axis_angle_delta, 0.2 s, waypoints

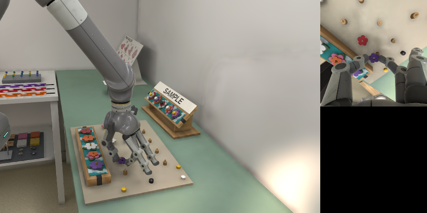R 524 78 65, 4 -2 -100, 84 -53 4, 25, tips 0 -26 175, 30 109 170, 0 23 178, -30 113 166. Base. Camera 512 -727 585, 14 92 -38, 99 -13 7

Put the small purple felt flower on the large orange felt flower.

position: -2.6 3.4 1.3; rotation: -0.10 0.22 0.97 2.3; gripper: 1.0; thumb: 0.0 0.8 -0.2; index: 0.0 0.0 -0.1; middle: 0.0 -1.2 -0.4; ring: 0.0 -0.8 0.5
base: 0.0 0.0 0.0
